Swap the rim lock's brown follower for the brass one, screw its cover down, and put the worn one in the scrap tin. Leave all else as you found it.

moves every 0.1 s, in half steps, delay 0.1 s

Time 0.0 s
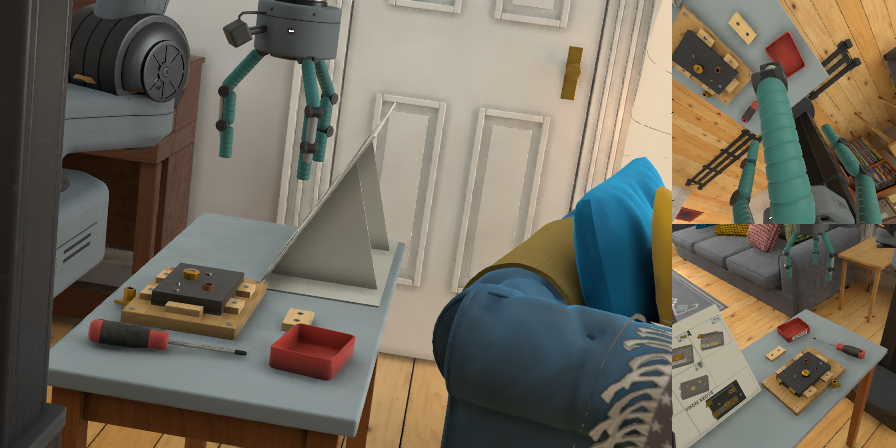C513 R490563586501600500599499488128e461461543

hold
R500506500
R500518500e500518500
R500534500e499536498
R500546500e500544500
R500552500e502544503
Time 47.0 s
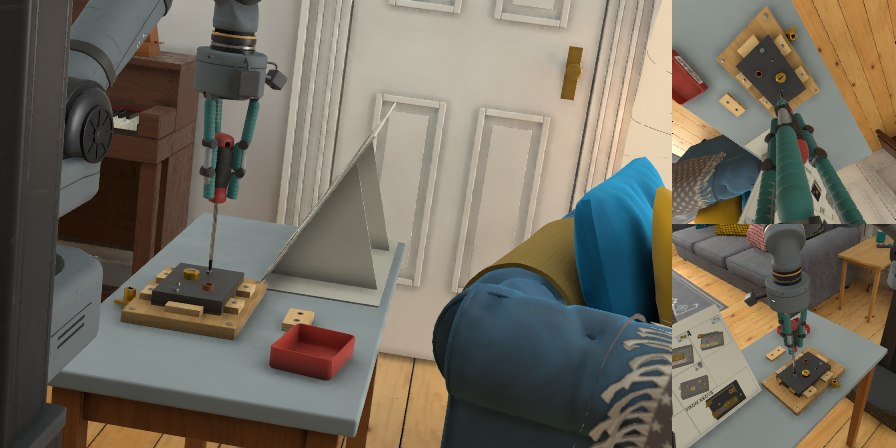C513 R466585643500600500400500504028e448503588

R500510500
R503510500500492500500
R503510500500452500500
R501510502500406500500
R501508502500386500500
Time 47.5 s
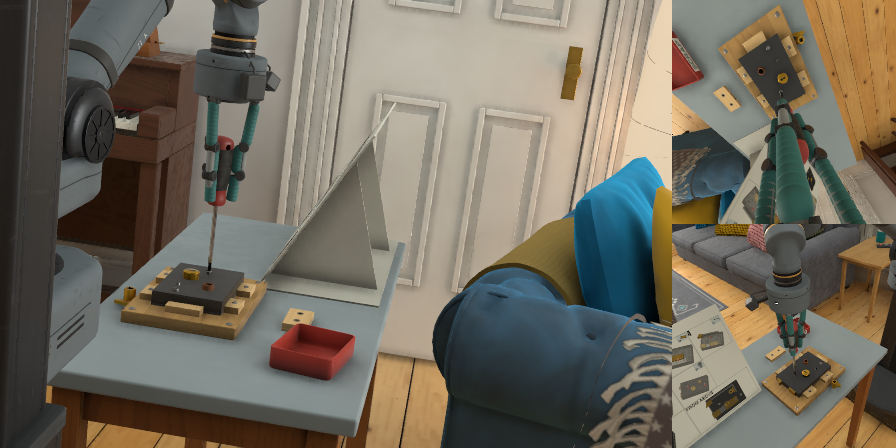C513 R466586643500600500402500479028e449504588

R502508503501382502500
R504508502501380502500
R502508503501380502500
R501508502500380500500
R500508503500380500500
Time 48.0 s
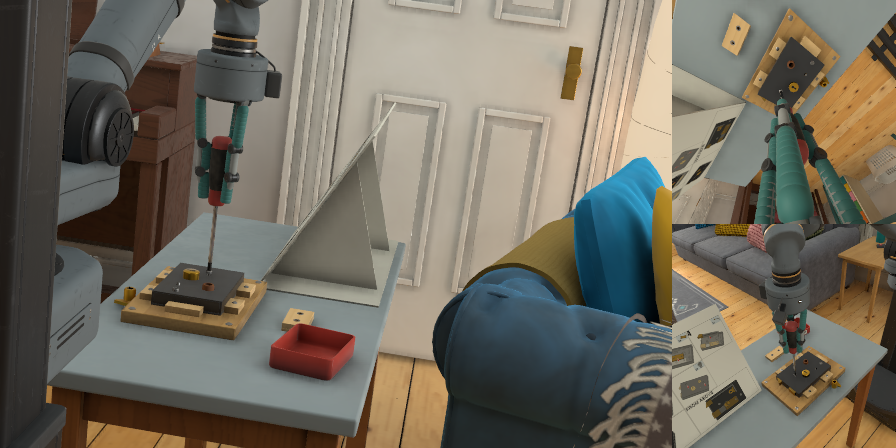C513 R466586643500600500476500403028e451504587

R501508502501382502500
R501508502501380502500
R501508502501380502500
R500508503500380500500
R500508503500380500500
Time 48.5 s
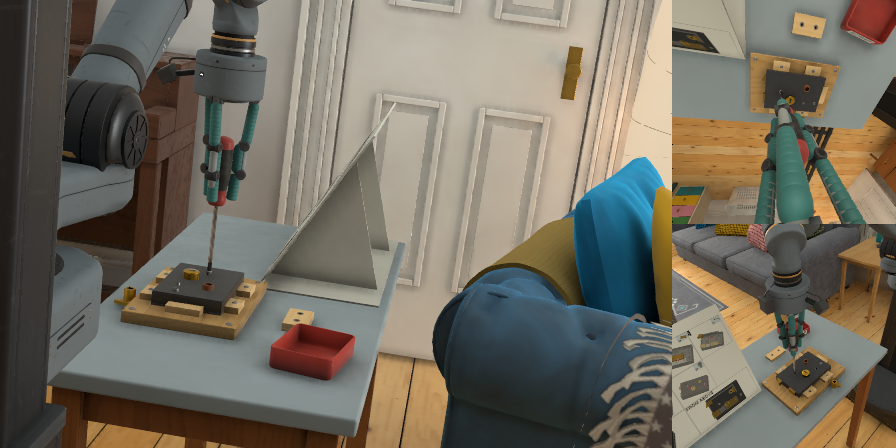C513 R466586643500600500577500436028e453504587

R500508503501382502500
R501508502500380503500
R501508502501380502500
R498508501500382500500
R498508501500380500500
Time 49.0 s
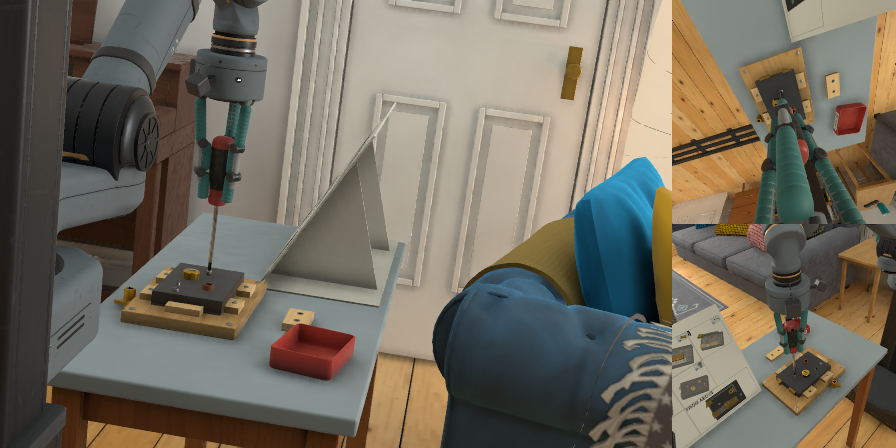C513 R466586643500600500591500541028e455504586

R500508500500380500500
R502508499501380502500
R502508499500380500500
R500508500500388500500
R501500502500430500500
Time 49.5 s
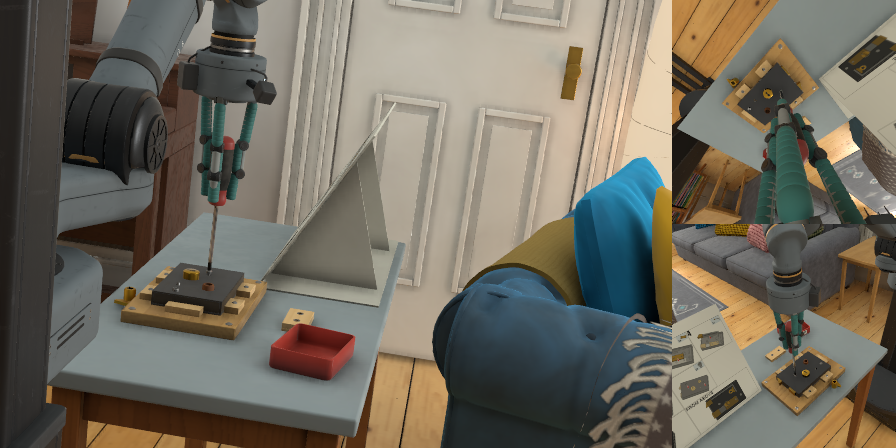C513 R466586643500600501503499600028e456505585

R501492502500484500500
R501490502499546498500
R500490500499592498500
R500498500500612500500
R500502503500616500500e502500499
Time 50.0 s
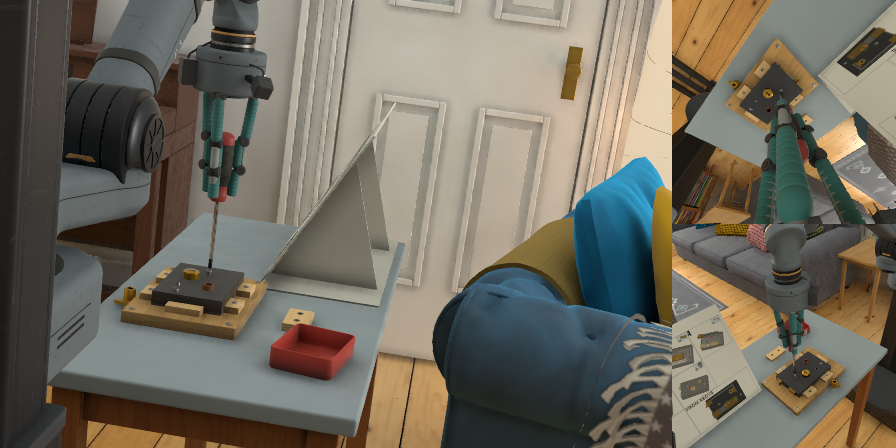C513 R466585643500600500530500595028e456505586

R501500502500618500500
R500500500499618498500
R500500500500618500500
R498500501500616500500
R502498499499618498500
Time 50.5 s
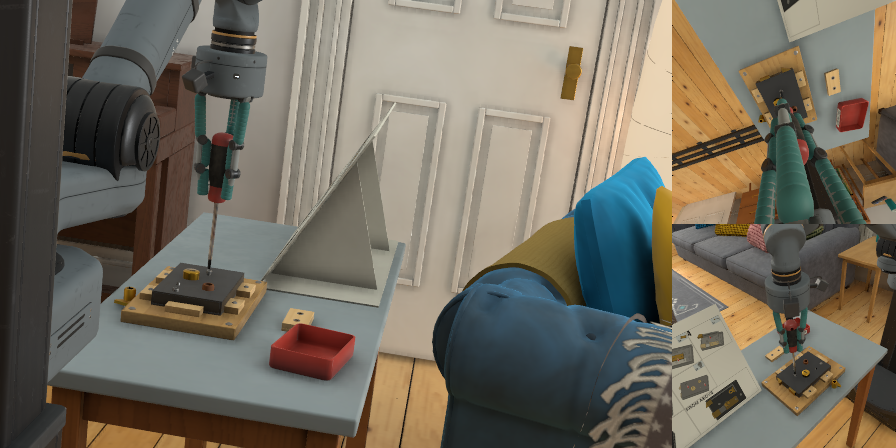C513 R466585644500600500599500515028e455504586

R502500499499618498500
R500500500500616497500
R503500500500618497500
R502498499500618500500
R500498500500616500500
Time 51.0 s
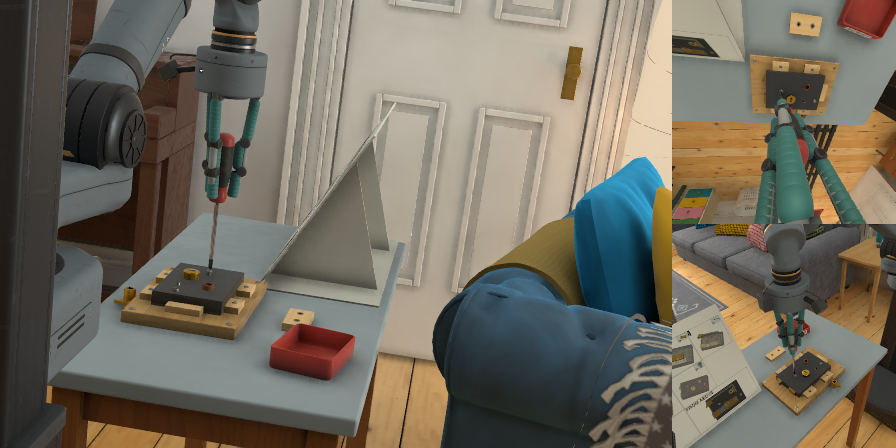C513 R466585644500600500556500417028e453503587

R500500500499618498500
R499500498499618498500
R499500498500618497500
R500498500500616497500
R500498500500616500500
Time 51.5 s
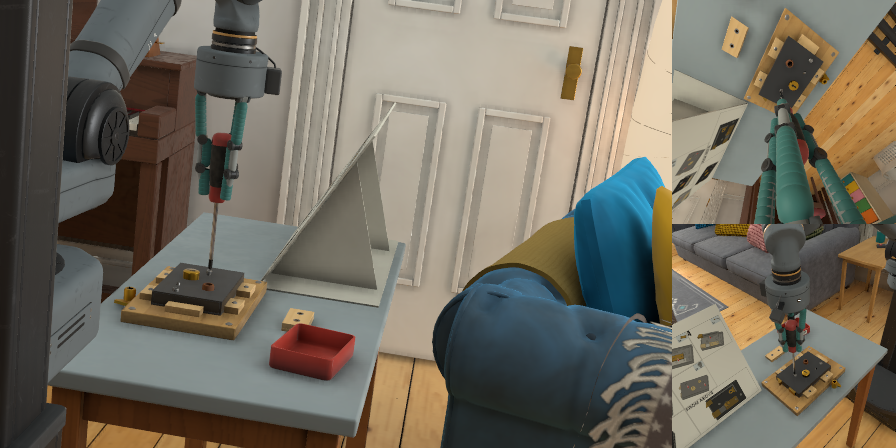C513 R466585643500600500450500414028e450503587

R499500498500618500500
R499500498499618498500e496500501
R499500498499610498500
R500500500500568500500
R498500501500524500500
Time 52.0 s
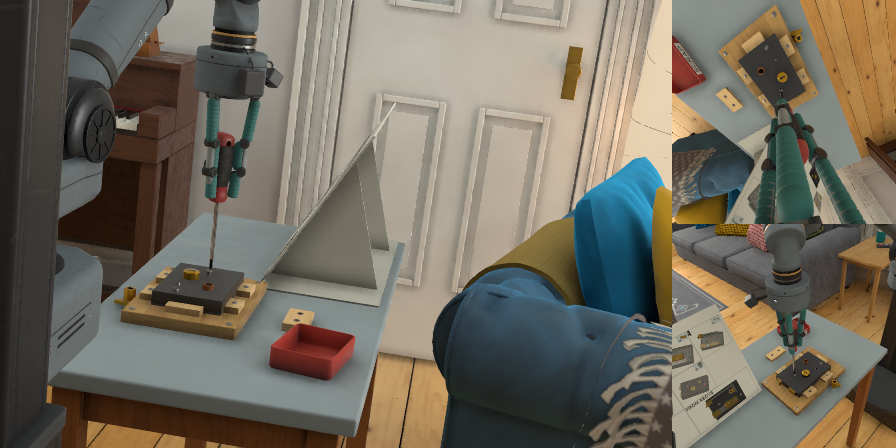C513 R466585643500600500400500500028e449503587

hold
hold
R500504497
R500510497
R500510500
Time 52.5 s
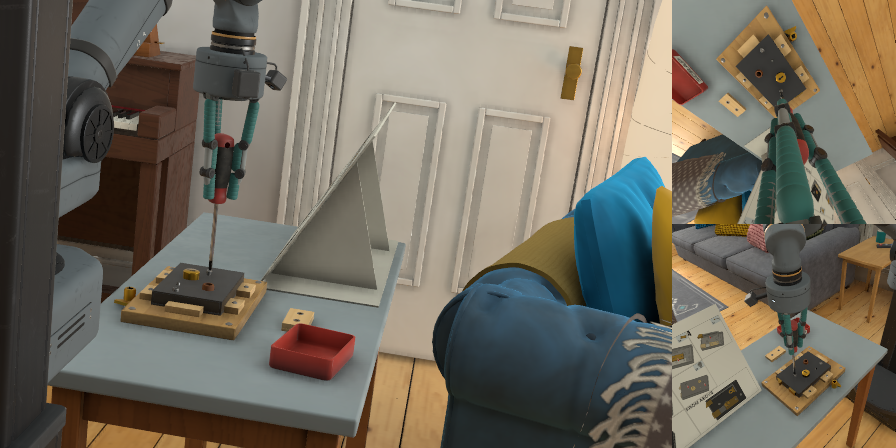C513 R466586643500600500400500504028e448503588

R502510499500492500500
R503510500500452500500
R503508500500406500500
R501508502500384500500
R503508500500382500500
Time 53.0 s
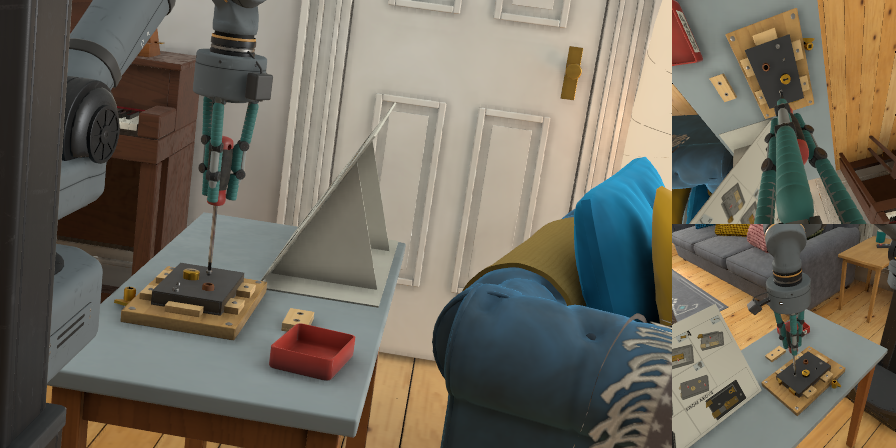C513 R466586643500600500409500459028e449503587

R503508500500380500500
R501508502500380500500
R501508502500382500500
R501508502500380500500
R501508502500380500500
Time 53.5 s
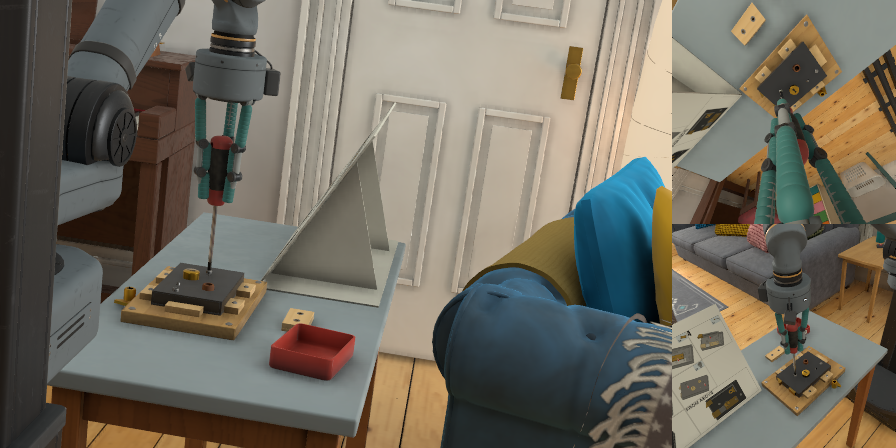C513 R466586643500600500498500400028e451503587

R501508502498380501500
R501508502498380501500
R501508502501382502500
R500508500501382502500
R501508502498380501500
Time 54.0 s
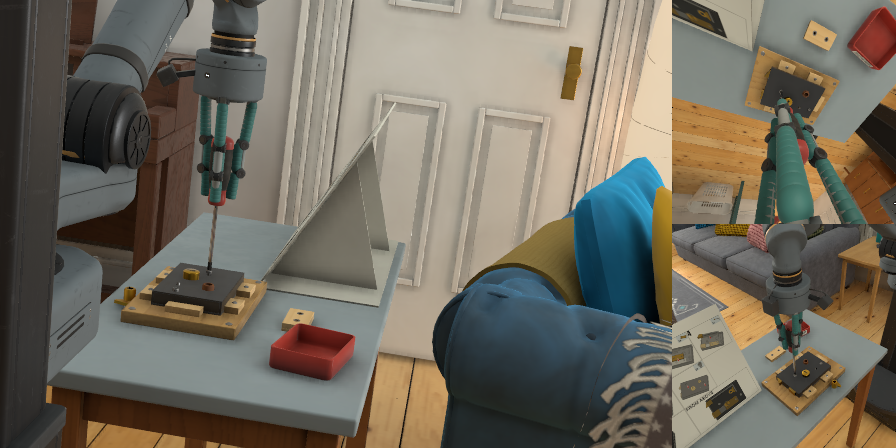C513 R466586643500600501589500455028e454503586

R498508501498380501500
R500508500500380500500
R499508498501382502500
R500508500498382501500
R500508500498382501500
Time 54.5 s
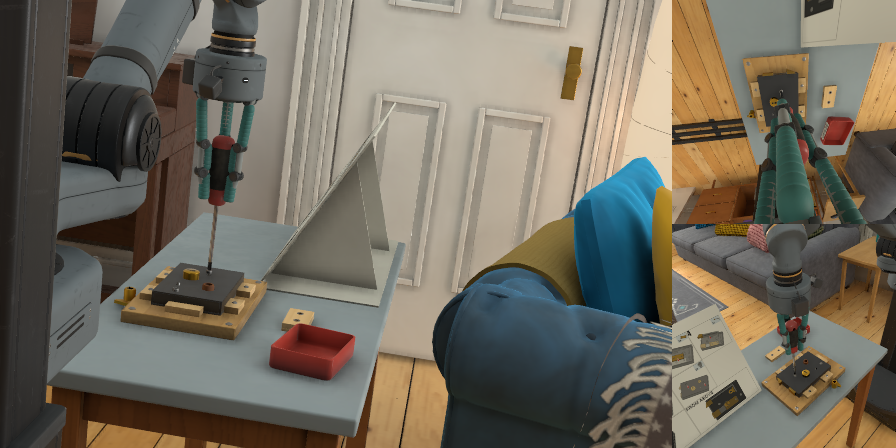C513 R466586643500600501579500561028e455504586

R499508498500380500500
R500508497500380500500
R502508499500390500500
R502500499498430501500
R500492500498480501500
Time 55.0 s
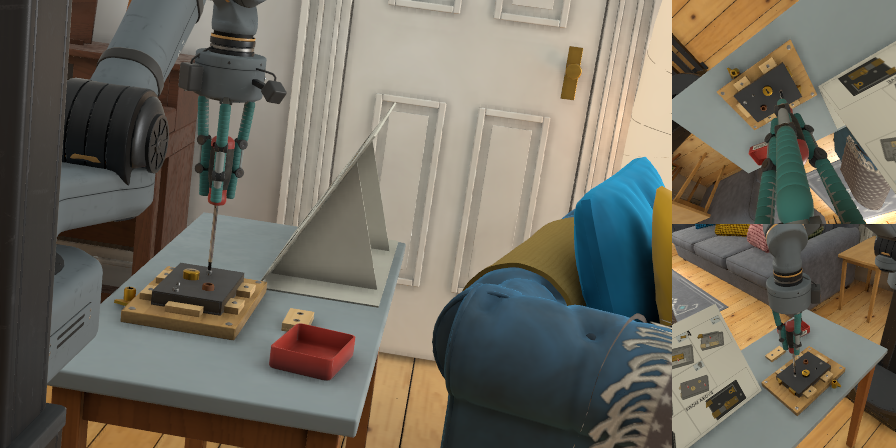C513 R466586643500600501487499599028e456505585

R500490500499536498500
R500494500499576498500
R500498500500590500500
R500500503500592500500
R501500502499594498500
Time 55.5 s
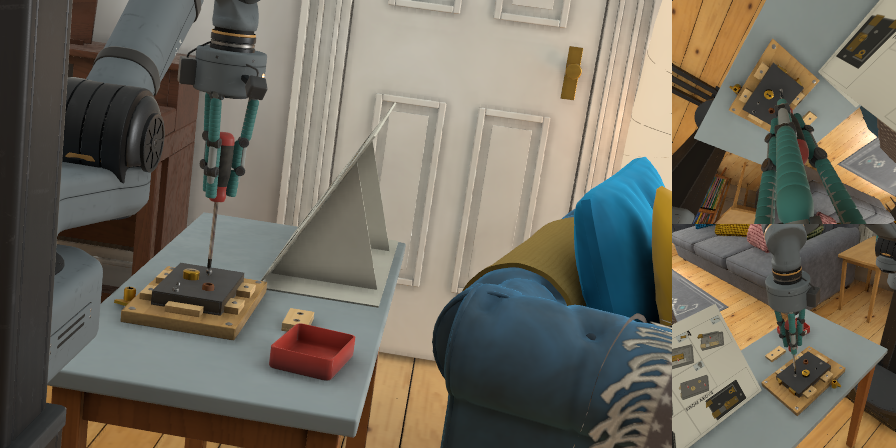C513 R466585643500600500537500593028e456504586

R500500500499594498500e500502500
R500500500502594499500
R502500499500594500500
R500500500500594500500
R500500503500588500500
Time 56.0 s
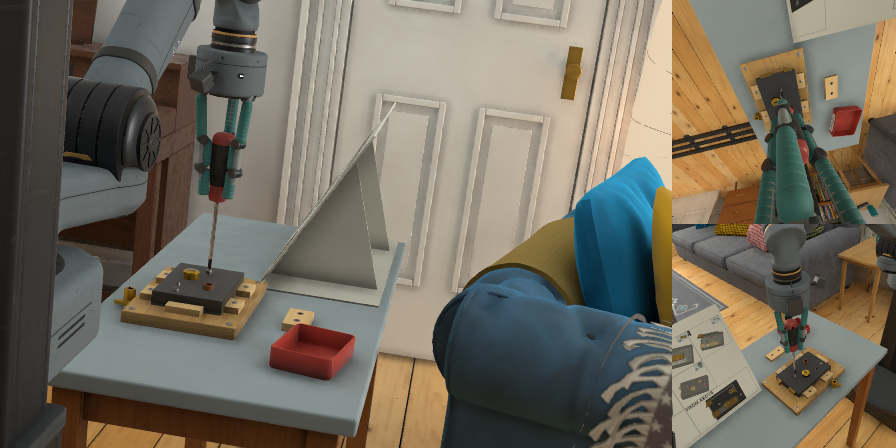C513 R466585643500600500596500528028e455504586

R500500500500552500500
R502498499500518500500
hold
hold
R501506502
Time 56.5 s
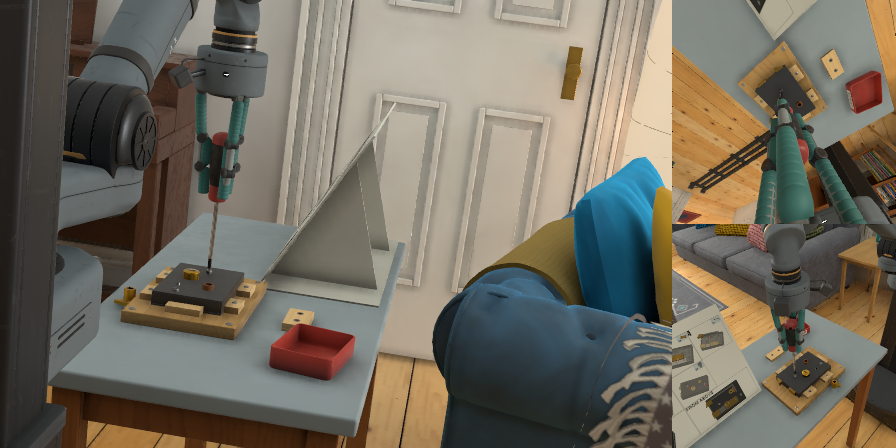C513 R466585643500600500600500495028e455504586

R501510502
R501512502
R500508500500494500500
R500510500500460500500
R498510501500424500500
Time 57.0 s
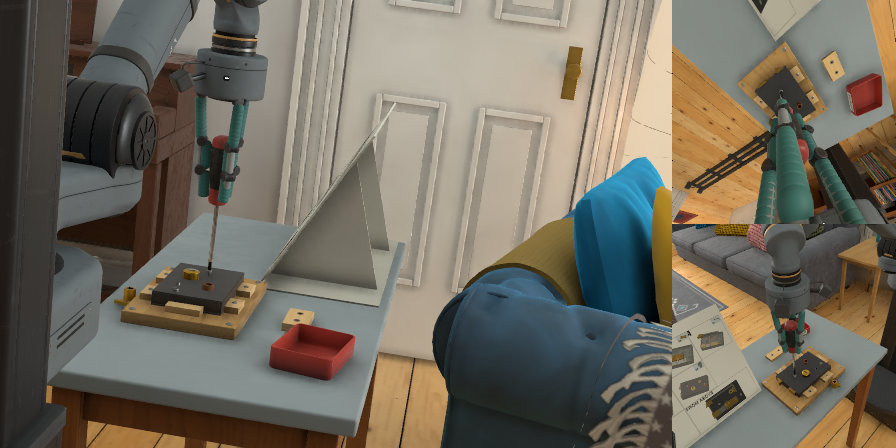C513 R466586644500600500600500501028e455504586

R498510501500408500500
R500510500500406500500
R500510500500404500500
R500510500500404500500
R500508500500404500500
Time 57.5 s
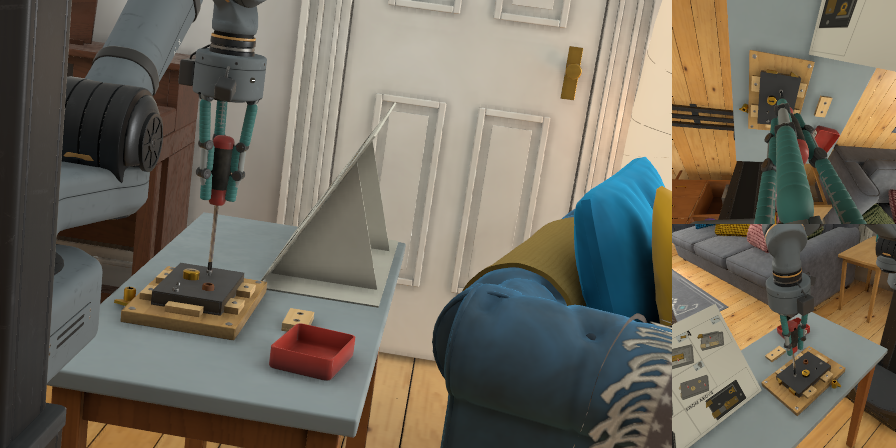C513 R466586643500600501565500576028e456505586

R501508502500404500500
R501508502500406500500
R500508500500412500500
R500508500500444500500
hold
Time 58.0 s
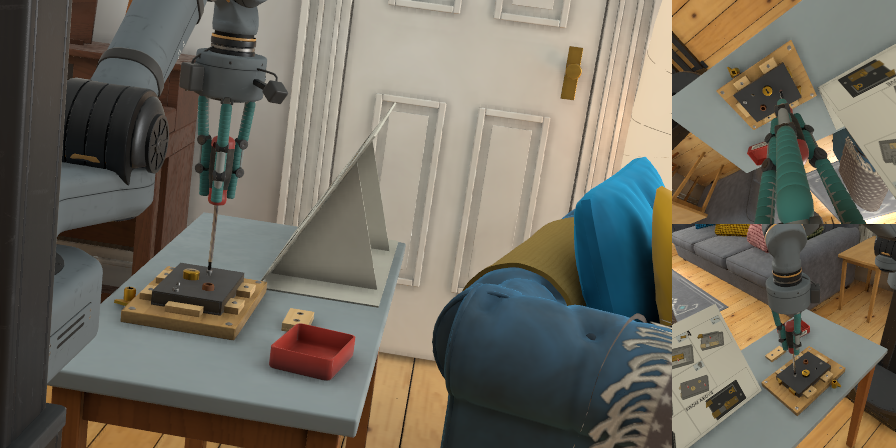C513 R466586643500600500486499599028e456505585

R501508502499496498500
hold
hold
R502488499500500500500
R502470499500504500500
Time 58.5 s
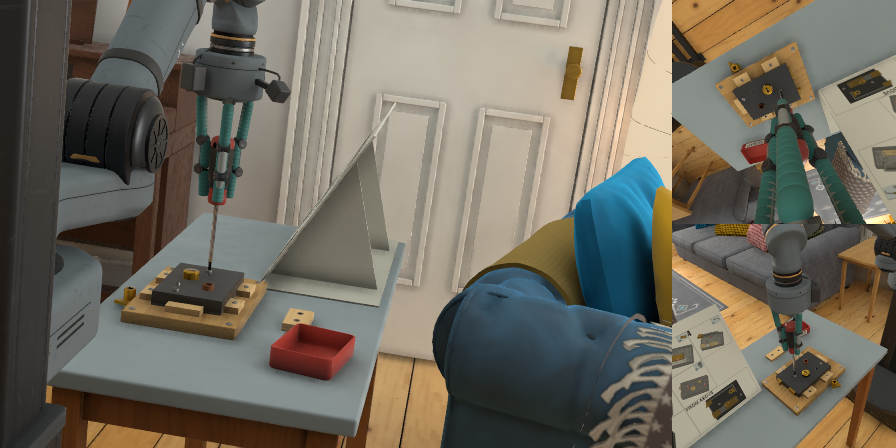C513 R466586643500600500482500598028e456505586

R498466497500518500500
R495480493500538500500
R495494489499562498500
R494500485497584500500
R492500481500596500500
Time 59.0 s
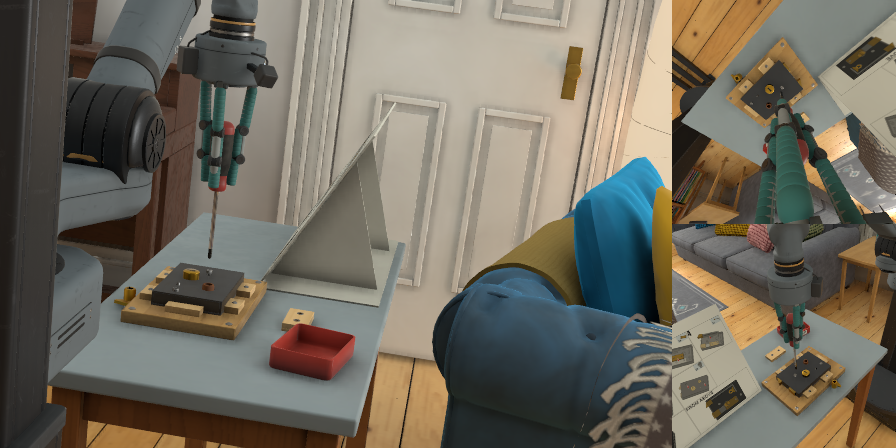C513 R465581642500600500520500598028e455502584

R492500481500602500500
R492500481500606500500e498486484
R492500481500606500500
R493500480500606500500
R491500480498606501500
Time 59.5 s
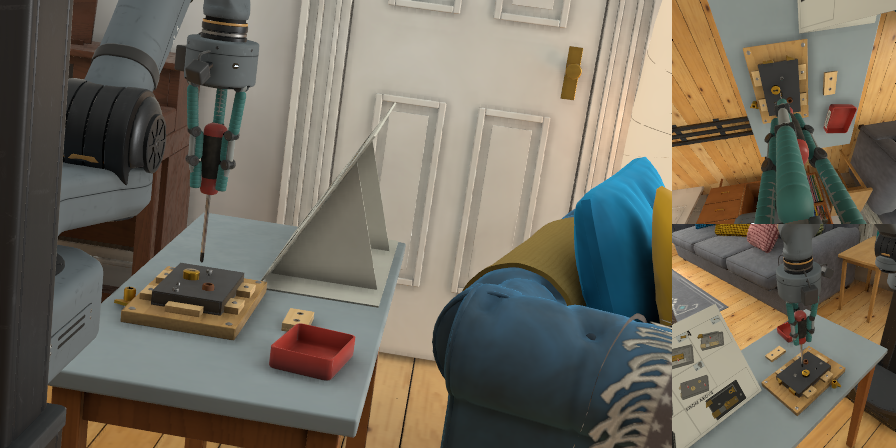C513 R463581636500600501593500538028e454498579

R492502481497606500500
R493502480499606498500
R493500480499606498500
R491500480500606500500
R492502479500606500500
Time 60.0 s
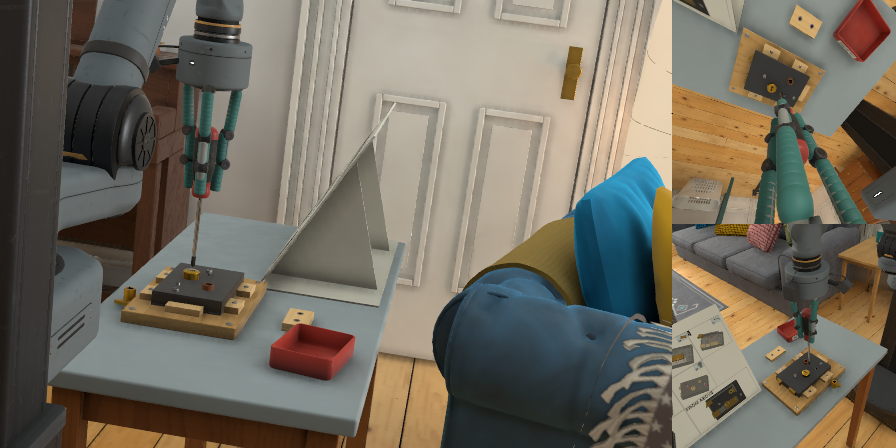C513 R461581631500600500581500441028e451493575

R493500480499606498500
R492500481499606498500
R491500480499606498500
R492500479499606498500
R492500479499606498500
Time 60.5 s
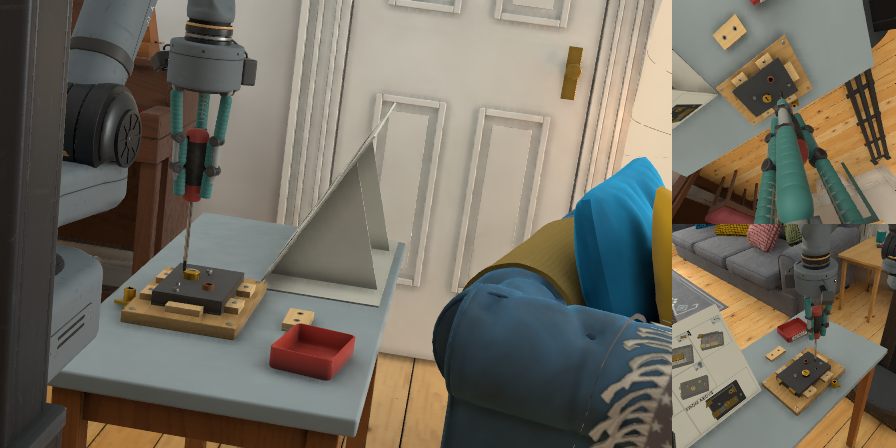C513 R459582626500600500493500400028e447489571

R491502480500606500500
R491502480500604500500
R492500481497594500500
R492500486497580500500
R495502489499562498500
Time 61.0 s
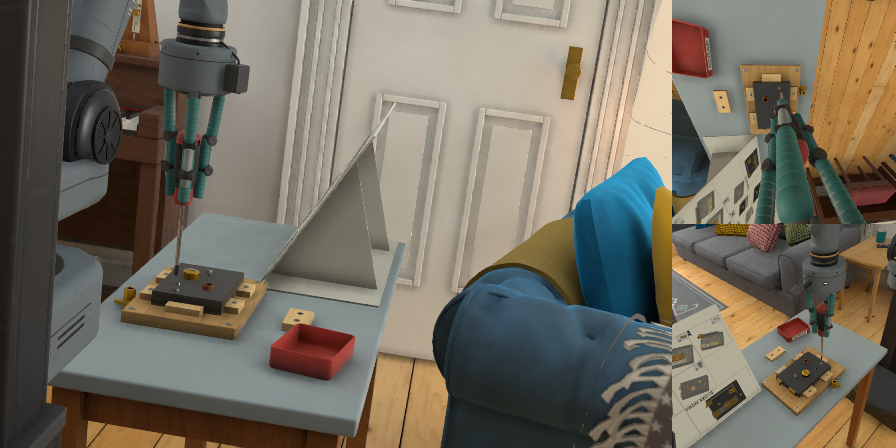C513 R456582620500600500415500447028e443486568

R497502492499548498500
R498504494499542498500e500498497
R499508498500538500500
R500510500500534500500
R500508500500528500500
